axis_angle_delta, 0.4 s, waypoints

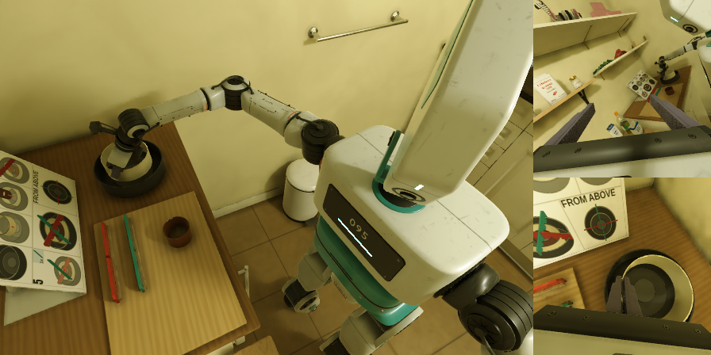R 526 -628 83, 39 -31 -87, -62 -79 0, 5. L 286 340 444, 62 -78 -7, -73 -54 -42, 128. Base. Camera 474 151 845, -36 -52 -77, -85 53 3

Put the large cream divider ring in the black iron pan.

right position: 0.0 0.0 -3.8; rotation: -0.76 -0.65 0.05 0.1; gripper: 0.7
left position: 0.0 0.0 0.0
base: 0.0 0.0 0.0
